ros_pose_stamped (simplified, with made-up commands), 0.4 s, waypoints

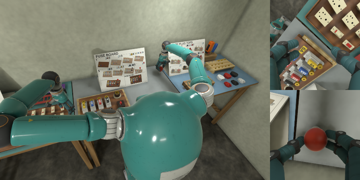R 602 -373 73, 1 -1 -100, -25 97 -1, 35, tips 0 -27 145, 12 26 146, -12 25 146. L 300 440 171, 1 0 -100, 75 66 1, 61, tips 0 40 145, 12 -39 146, -12 -38 146. Base. Camera -278 267 856, 63 -28 -72, -35 -93 6
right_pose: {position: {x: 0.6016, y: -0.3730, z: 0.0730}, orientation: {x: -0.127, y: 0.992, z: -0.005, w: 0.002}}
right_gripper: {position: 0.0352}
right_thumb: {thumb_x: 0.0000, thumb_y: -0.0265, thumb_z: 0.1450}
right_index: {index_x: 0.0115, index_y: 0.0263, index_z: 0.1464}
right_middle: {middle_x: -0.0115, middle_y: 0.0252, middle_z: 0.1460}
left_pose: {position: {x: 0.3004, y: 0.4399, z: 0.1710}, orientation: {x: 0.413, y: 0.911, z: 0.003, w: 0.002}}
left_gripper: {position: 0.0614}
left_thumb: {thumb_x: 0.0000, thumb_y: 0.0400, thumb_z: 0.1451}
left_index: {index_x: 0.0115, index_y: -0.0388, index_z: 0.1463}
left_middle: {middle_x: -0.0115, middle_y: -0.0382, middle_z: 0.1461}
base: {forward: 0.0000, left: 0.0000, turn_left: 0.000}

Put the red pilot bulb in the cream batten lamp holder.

right_pose: {position: {x: 0.5615, y: -0.3254, z: 0.0988}, orientation: {x: -0.453, y: 0.891, z: -0.004, w: 0.001}}
right_gripper: {position: 0.0206}
right_thumb: {thumb_x: 0.0000, thumb_y: -0.0117, thumb_z: 0.1404}
right_index: {index_x: 0.0115, index_y: 0.0126, index_z: 0.1424}
right_middle: {middle_x: -0.0115, middle_y: 0.0135, middle_z: 0.1430}
left_pose: {position: {x: 0.3002, y: 0.4400, z: 0.1710}, orientation: {x: 0.413, y: 0.911, z: 0.003, w: 0.002}}
left_gripper: {position: 0.0621}
left_thumb: {thumb_x: 0.0000, thumb_y: 0.0408, thumb_z: 0.1451}
left_index: {index_x: 0.0115, index_y: -0.0391, index_z: 0.1463}
left_middle: {middle_x: -0.0115, middle_y: -0.0383, middle_z: 0.1461}
